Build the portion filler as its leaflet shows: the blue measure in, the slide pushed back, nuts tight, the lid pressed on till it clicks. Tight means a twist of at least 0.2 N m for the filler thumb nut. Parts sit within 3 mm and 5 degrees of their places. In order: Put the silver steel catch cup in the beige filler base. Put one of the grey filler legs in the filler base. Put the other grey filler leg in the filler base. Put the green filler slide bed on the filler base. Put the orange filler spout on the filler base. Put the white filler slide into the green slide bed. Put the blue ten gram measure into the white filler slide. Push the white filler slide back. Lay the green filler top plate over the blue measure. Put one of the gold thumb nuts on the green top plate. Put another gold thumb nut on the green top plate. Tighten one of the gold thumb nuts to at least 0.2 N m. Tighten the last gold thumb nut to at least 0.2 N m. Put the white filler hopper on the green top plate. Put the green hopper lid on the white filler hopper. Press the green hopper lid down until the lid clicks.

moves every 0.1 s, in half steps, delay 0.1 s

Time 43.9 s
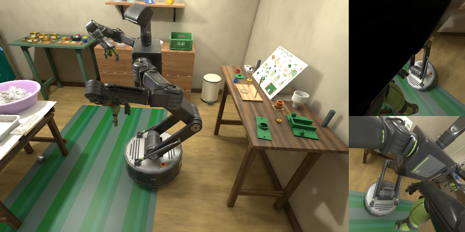C537 R394617576499600500590501457080t515499624i524594625m507594625r490540566l479539559e392599647 L441635424500600500464500407079t515501624i524406625m507406625r490460566l478461559e496600415

B500500482
B500500487
B500500490
B500500494
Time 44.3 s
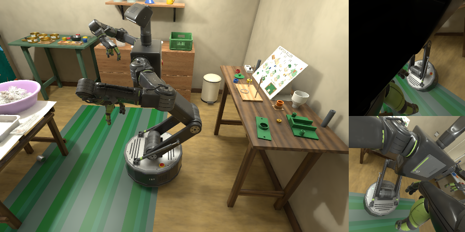C537 R396617579499600500588501452080t515499624i524594625m507594625r490540566l479539559e397599650 L435635426500600500459500409079t515501624i524406625m507406625r490460566l478461559e490600413

hold
hold
R493502504500510500500 L488500508500492500500e511488507
R487504506500522500500 L474498517500482500500e511476507
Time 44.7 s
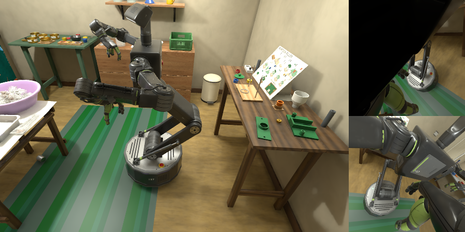C537 R396617580499600500587501451080t515499624i524594625m507594625r490540566l479539559e398599651 L434635426500600500459500409079t515501624i524406625m507406625r490460566l478461559e490599413

R482506510500536500500 L456496527500468500500e506466506
R477506512500550500500 L441496537500456500500e506472504
R473506513500558500500 L431494544500446500500
R471508514498560501500 L426494548500440500500
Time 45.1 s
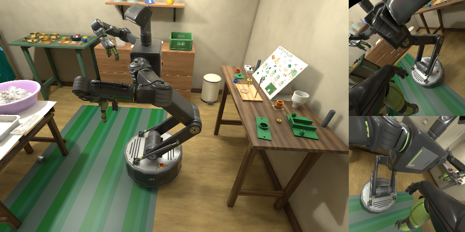C537 R393618582499600501568501426080t515499624i524594625m507594625r490540566l479539559e405599657 L425635433500600500485500401079t515501624i524406625m507406625r490460566l478461559e487594412

R471508514498562501500 L422494551501438502500
R471506514500562500500 L420494552501438502500
R471506514500560500500 L420494552500438500500
R471506514500560500500 L420496550500438500500
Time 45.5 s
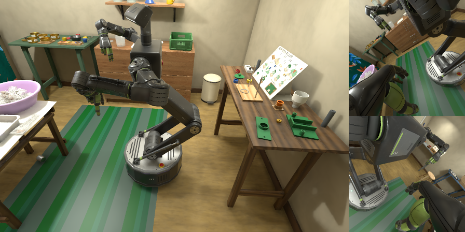C537 R387620585500600501527501404080t515499624i524594625m507594625r490540566l479539559e415600664 L408633444500600500531499405079t515501624i524406625m507406625r490460566l478461559e482592411

R473508513500560500500 L420496550499438503500
R473508515498560501500 L422494550499438503500
R472506516498562501500 L422494551499438503500
R471506514500562500500 L422496551499438503500e431522483
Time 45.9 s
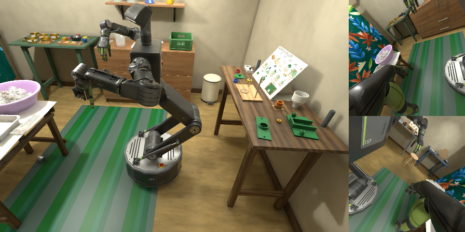C537 R381621588500600500481500402080t515499624i524594625m507594625r490540566l479539559e424600668 L392632455500600499570499429079t515501624i524406625m507406625r490460566l478461559e471592407

R472506511500560500500e536490513 L420496552501438502500
R472508511500560500500 L420494550501438502500
R473508513500562500500 L425494546499442503500
R471508514500562500500 L434494541499448503500
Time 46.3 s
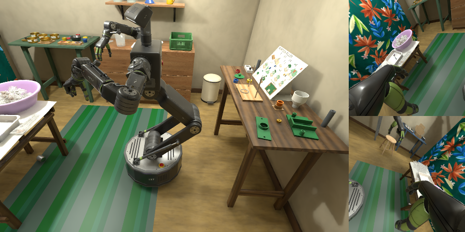C537 R376622591500600500439500421080t515499624i524594625m507594625r490540566l479539559e428599669 L376631466501600499594499467079t515501624i524406625m507406625r490460566l478461559e444605406

R471506514500560500500 L451494531499460503500
R473506513500560500500 L467496520498474501500
R475506513500562500500 L482498508498486501500
R475506513500562500500
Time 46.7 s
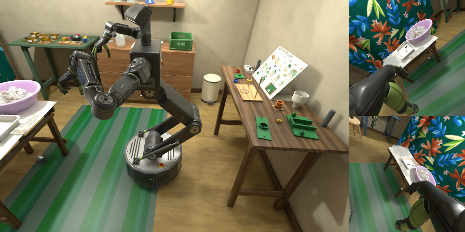C537 R370623594500600500410500456080t515499624i524594625m507594625r490540566l479539559e425598668 L367629472500600499600500492079t515501624i524406625m507406625r490460566l478461559e428610410

R474506511500560500500
R474508511500554500500 L498502501
R478506510500542500500e479484488
R485504507500528500500e486488490
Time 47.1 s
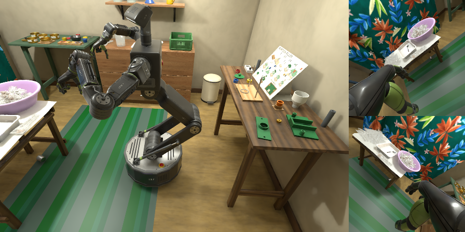C537 R365624597500600500400500497080t515499624i524594625m507594625r490540566l479539559e418596665 L367629472499600499600501493079t515501624i524406625m507406625r490460566l478461559e427610411

R492502503502514499500e492494496
hold
R497502499500500500500
hold
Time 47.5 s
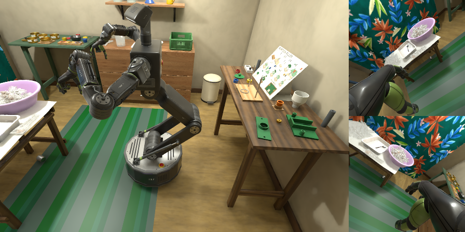C537 R364625597499600500400499507080t515499624i524594625m507594625r490540566l479539559e416596664 L367629472499600499600501493079t515501624i524406625m507406625r490460566l478461559e428610410

R498502501500500500500
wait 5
R496506499 L496504499
L496506499
R496504499
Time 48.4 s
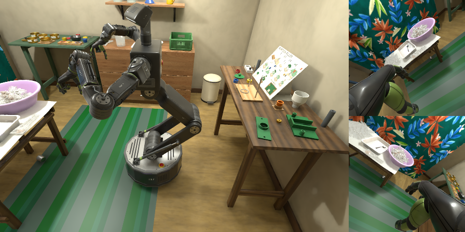C537 R364625597499600500400499507080t515499624i524594625m507594625r490540566l479539559e416596664 L367630472499600499600501493079t515501624i524406625m507406625r490460566l478461559e428610410

hold
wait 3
R497502499
R497502497497500499500
R496504493497498499500
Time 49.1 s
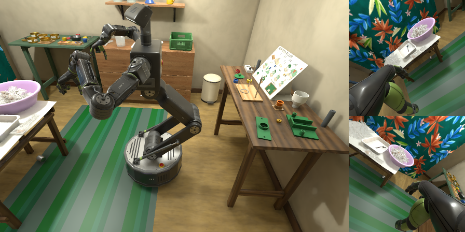C537 R364625597500600499400500507080t515499624i524594625m507594625r490540566l479539559e416596664 L367630472499600499600501493079t515501624i524406625m507406625r490460566l478461559e428610410

R495506491496498499500
R496506489495498497500
R496506489493496498500e503510501
R495506485491496499500e501516502
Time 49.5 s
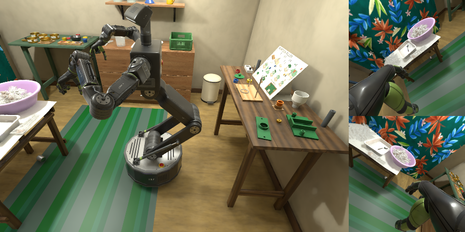C537 R363626594501600496400501504080t515499624i524594625m507594625r490540566l479539559e415597664 L367630472499600499600501493079t515501624i524406625m507406625r490460566l478461559e428610410

R495508485491496497500e500514500
R496508480491496497500e498514501
R495508479489494498500e501516502
R495510479486494496500e503516501
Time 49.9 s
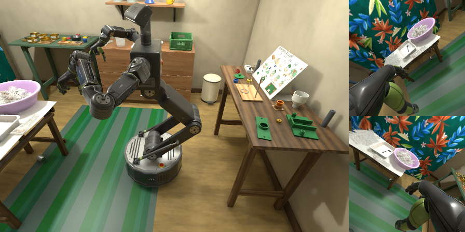C537 R363628590503599488400503501080t515499624i524594625m507594625r490540566l479539559e414601663 L367630472499600499600501493079t515501624i524406625m507406625r490460566l478461559e428610410

R496510476484496497500e501518504
R496510476484496497500e502522499 Le506498498
R494508475484494495500e500526500
R494508475482494496500e505524503
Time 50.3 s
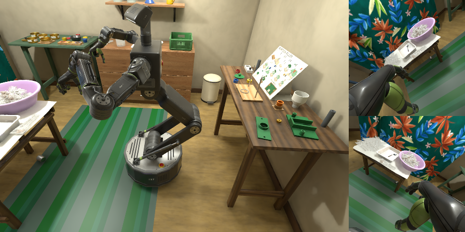C537 R362629583507597475400506496080t515499624i524594625m507594625r490540566l479539559e413606663 L367630472499600499600501493079t515501624i524406625m507406625r490460566l478461559e427611411

R495510474480496496500e504530499
R495508474477496495500e506532500
R494508475477496495500e506530498
R492504475475498496500e511530502
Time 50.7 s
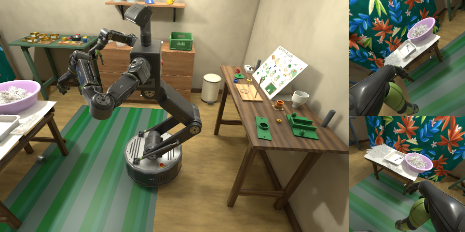C537 R361630578510592462401508492080t515499624i524594625m507594625r490540566l479539559e413613662 L367630472499600499600501493079t515501624i524406625m507406625r490460566l478461559e428611411

R492506477475500494500e510534499
R491506480473500494500e515536501
R490504482473500494500e518536502
R487502487473502494500e520538502
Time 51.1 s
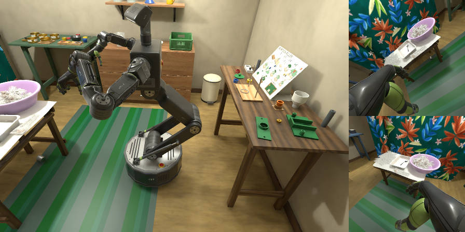C537 R360631573514582444401510490080t515499624i524594625m507594625r490540566l479539559e414622661 L367630472499600499600501493079t515501624i524406625m507406625r490460566l478461559e428611410

R486504490471504495500e523540501
R485504494469506496500e530542502
R484504501469510496500e534540501
R482504508471512495500e537540502
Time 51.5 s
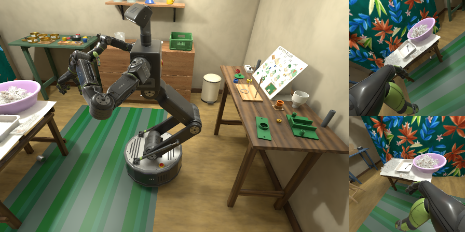C537 R357631571513567427401510492080t515499624i524594625m507594625r490540566l479539559e419631660 L367630472499600499600501493079t515501624i524406625m507406625r490460566l478461559e428610410

R480506515471512495500e540538501
R478508522468514494500e545538502
R476510529469516496500e549536502
R477512537471520495500e556534502
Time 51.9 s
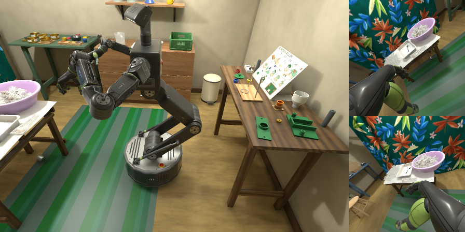C537 R353631575506548412401513500080t515499624i524594625m507594625r490540566l479539559e427641659 L367630472499600499600501493079t515501624i524406625m507406625r490460566l478461559e428611411

R476514548471522495500e560530503
R477518556473524496500e564528502
R479522564475526496500e568524500
R481524574477530495500
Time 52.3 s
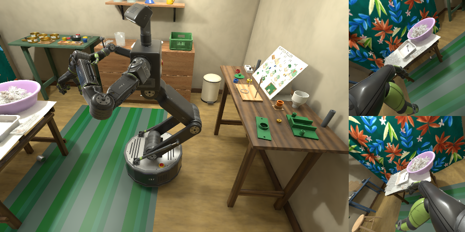C537 R348633587491529405402517514080t515499624i524594625m507594625r490540566l479539559e439647658 L367630472499600499600501493079t515501624i524406625m507406625r490460566l478461559e428610410

R484530585480532496500
R491532592480532498500
R496534601482534498500e582508498
R503536609487536498500e583496502
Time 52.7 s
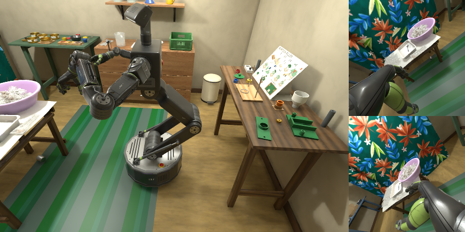C537 R346640610464514408410523538080t515499624i524594625m507594625r490540566l479539559e455650658 L367630472499600499600501493079t515501624i524406625m507406625r490460566l478461559e428610410

R511534614491538499500e585490501
R519534620493538498500e585488497
R524560648492546488500e584492486
R525616680481556468500e569512473
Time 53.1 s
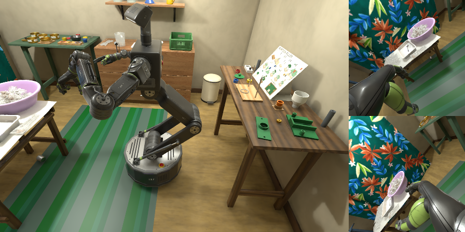C537 R351651641437511423429532563080t515499624i524594625m507594625r490540566l479539559e471648657 L367630472499600499600501493079t515501624i524406625m507406625r490460566l478461559e428610411

R534670683465560453500e545532459
R555700663457560447500e531544454
R581710641457560447500e525544449
R598696629473556456500e520546447
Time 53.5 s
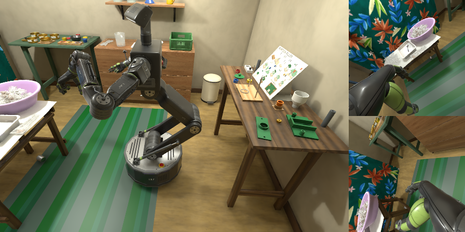C537 R362688673416518448472567569080t515499624i524594625m507594625r490540566l479539559e477656648 L367630472499600499600501493079t515501624i524406625m507406625r490460566l478461559e427611411

R600658629508546472500e507550441
R600630621537532479500e497552435
R600622595547520478500e489550436
R595616563546512474500e485546437
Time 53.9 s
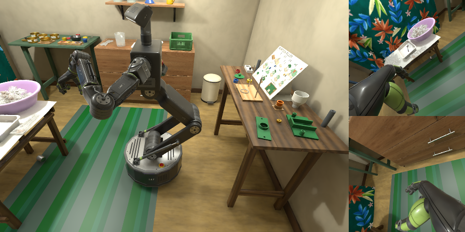C537 R385719700411539477502555583080t515499624i524594625m507594625r490540566l479539559e476666636 L367630472499600499600501493079t515501624i524406625m507406625r490460566l478461559e428610411

R581598540546506474500e485538444
R563574525546500474500e483530451
R554562516544498473500e483526455
R549558509540496470500e482524460
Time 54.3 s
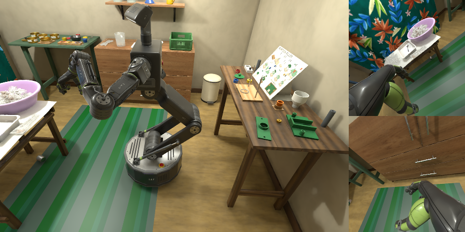C537 R402737708420560495511524596080t515499624i524594625m507594625r490540566l479539559e471673626 L367630472499600499600501493079t515501624i524406625m507406625r490460566l478461559e427610411

R549560500537496466500e482522460 L497502499
R550564492534496463500e483518461
R551566483529496461500e483516461
R551566476525494460500e483514463
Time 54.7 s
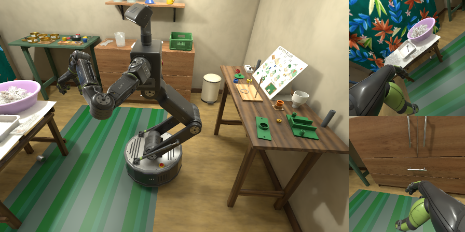C537 R415751707440579510510496599080t515499624i524594625m507594625r490540566l479539559e466677618 L367630472499600499600501493079t515501624i524406625m507406625r490460566l478461559e428611411

R551566470520494459500e484514465
R551564464518494458500e484512465
R549562456515492457500
R552562453512492454500
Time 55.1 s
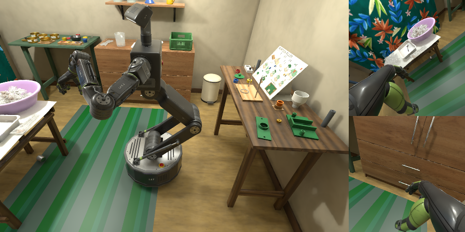C537 R427765699465592518501481598080t515499624i524594625m507594625r490540566l479539559e462680611 L367630472499600499600501493079t515501624i524406625m507406625r490460566l478461559e428611411

R554550465513496456500
R543522490511500469500
R530500513509504484500
R523490524509506490500
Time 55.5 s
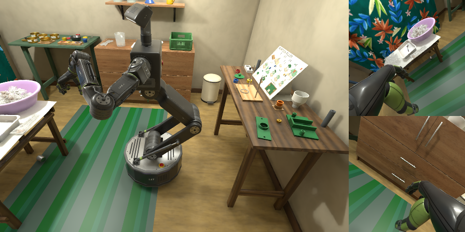C537 R437771696488596526495474596080t515499624i524594625m507594625r490540566l479539559e458681608 L367630472499600499600501493079t515501624i524406625m507406625r490460566l478461559e428611411

R521488525508506493500
R518488521509504495500e497498505
R515490518507504496500e495498504
R513492515507504496500e497500503
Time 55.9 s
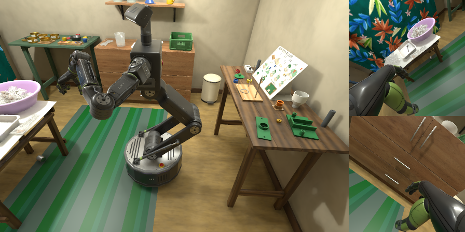C537 R442769702493594532498468595080t515499624i524594625m507594625r490540566l479539559e456680609 L367630472499600499600501493079t515501624i524406625m507406625r490460566l478461559e428610411

R513492513507502496500e501500502
R510494511505502496500e501500502
R508494512503502497500e501500504
R508496510503502497500e501500504
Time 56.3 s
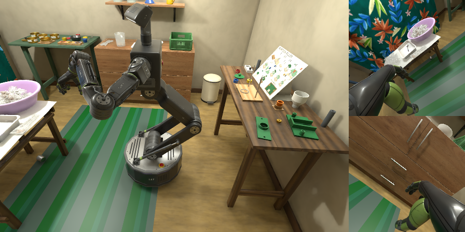C537 R445767704496593535498465594080t515499624i524594625m507594625r490540566l479539559e454681610 L367630472499600499600501493079t515501624i524406625m507406625r490460566l478461559e428611411

R507496508504502499500e503498501
R506496504504500499500e503500501
R504496505504500499500e503498501
R503498503
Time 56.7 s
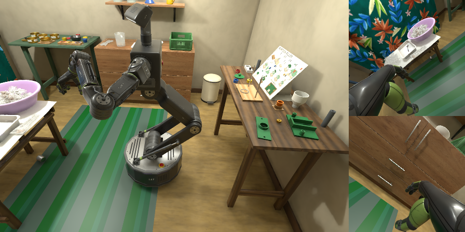C537 R447766705497593538498462593080t515499624i524594625m507594625r490540566l479539559e453680610 L367630472499600499600501493079t515501624i524406625m507406625r490460566l478461559e428611411

R503498503501502497500
hold
R499500503502500499500
hold
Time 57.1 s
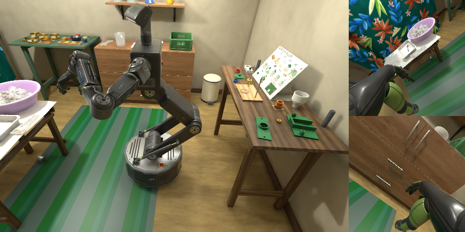C537 R447766706498592539498461592080t515499624i524594625m507594625r490540566l479539559e453680610 L367630472499600499600501493079t515501624i524406625m507406625r490460566l478461559e428611411

hold
hold
hold
hold
R500500500
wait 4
B501500505
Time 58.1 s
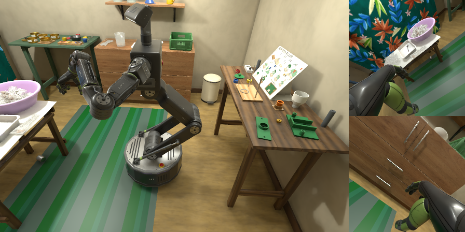C537 R447766706498592539498461592080t515499624i524594625m507594625r490540566l479539559e453680610 L367630472499600499600501493079t515501624i524406625m507406625r490460566l478461559e428611411

B502499512
B504499520
B505499527
B506498534
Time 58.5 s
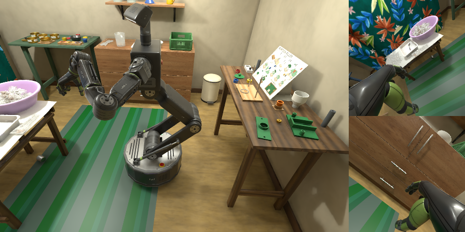C537 R437766705496592539493461592080t515499624i524594625m507594625r490540566l479539559e448680610 L369630467499600498600501499079t515501624i524406625m507406625r490460566l478461559e433611409

B507498541
R500502500 B509498547
B510498553
B511497558
